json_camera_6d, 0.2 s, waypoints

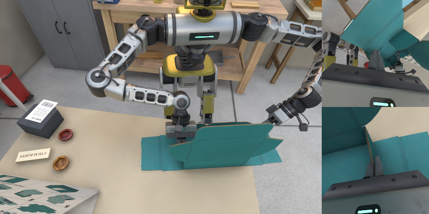R 78 176 717, 4 96 29, -100 5 -3, 2. L 386 93 751, -65 61 45, -53 6 -84, 0. Base. Camera 681, -1 -65 -76
{"right": {"position": [0.078, 0.176, 0.717], "rotation": [0.045, 0.286, -0.957, -0.998, 0.051, -0.032], "gripper": 0.002}, "left": {"position": [0.386, 0.093, 0.751], "rotation": [0.541, 0.791, -0.286, -0.533, 0.059, -0.844], "gripper": 0.000}, "base": [0.000, 0.000, 0.000]}

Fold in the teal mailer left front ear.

{"right": {"position": [0.078, 0.177, 0.718], "rotation": [0.045, 0.286, -0.957, -0.998, 0.051, -0.032], "gripper": 0.000}, "left": {"position": [0.404, 0.065, 0.775], "rotation": [0.372, 0.870, -0.322, -0.560, -0.067, -0.826], "gripper": 0.000}, "base": [0.000, 0.000, 0.000]}
